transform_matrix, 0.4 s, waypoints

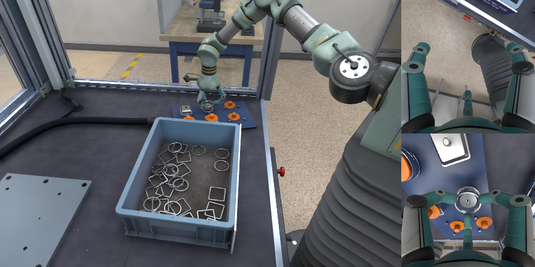R -15 -723 49, 3 0 -100, -99 -10 -2, 44, tips 0 -31 133, 26 14 133, -26 14 133. L 481 108 378, 0 0 -100, 0 -100 0, 142, tips 0 82 147, 71 -41 147, -71 -41 147. Base. Camera 702 -100 703, -55 -51 -65, -68 74 0
right matrix: 0.105 -0.994 0.025 -0.015 -0.994 -0.105 -0.004 -0.723 0.007 -0.025 -1.000 0.049; gripper: 0.044; thumb: 0.000 -0.031 0.133; index: 0.026 0.014 0.133; middle: -0.026 0.014 0.133
left matrix: 1.000 0.002 -0.002 0.481 0.002 -1.000 0.001 0.108 -0.002 -0.001 -1.000 0.378; gripper: 0.142; thumb: 0.000 0.082 0.147; index: 0.071 -0.041 0.147; middle: -0.071 -0.041 0.147
base: 0.000 0.000 0.000

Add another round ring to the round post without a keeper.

right matrix: 0.104 -0.994 0.024 -0.015 -0.994 -0.105 -0.006 -0.723 0.008 -0.023 -1.000 0.033; gripper: 0.029; thumb: 0.000 -0.019 0.127; index: 0.011 0.006 0.126; middle: -0.013 0.003 0.125
left matrix: 1.000 0.002 -0.003 0.481 0.002 -1.000 0.001 0.108 -0.003 -0.001 -1.000 0.377
